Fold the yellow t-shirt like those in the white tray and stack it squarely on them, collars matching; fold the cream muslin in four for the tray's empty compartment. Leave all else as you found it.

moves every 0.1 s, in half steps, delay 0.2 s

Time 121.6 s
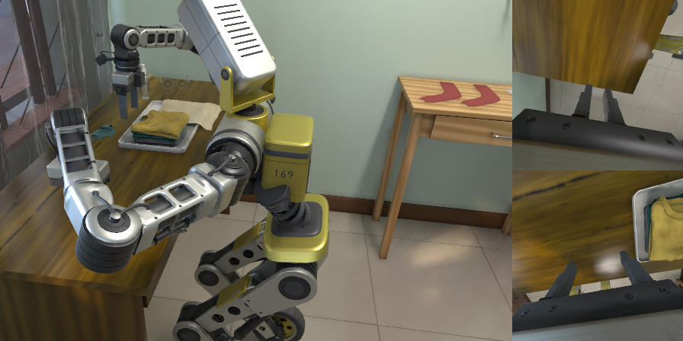C531 R415634547498600499513502599076e461592603 L416648441501600500599499487020e450612380

R501500499
hold
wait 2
B496500500
B483500500
B467500500
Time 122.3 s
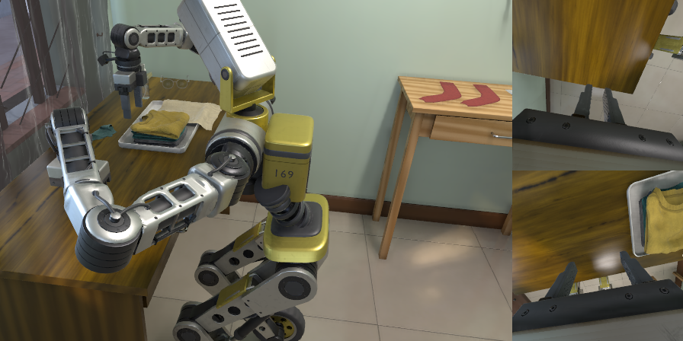C531 R416634548500600500514500599076e461592603 L416648441501600500599499487020e450612380

R506496500500500500500 B454500500
R503498500 B451500500
B457500500
B471500500
B488500501
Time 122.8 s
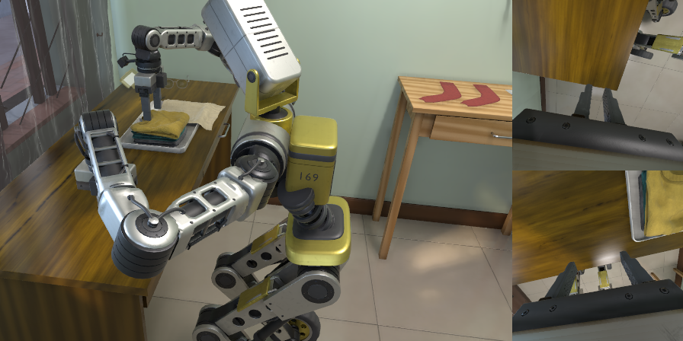C531 R436633545500600500514500599076e482592600 L436648438501600500599499487020e471612377

B499500504
B503500510
B502500517
B500500525
B499500531
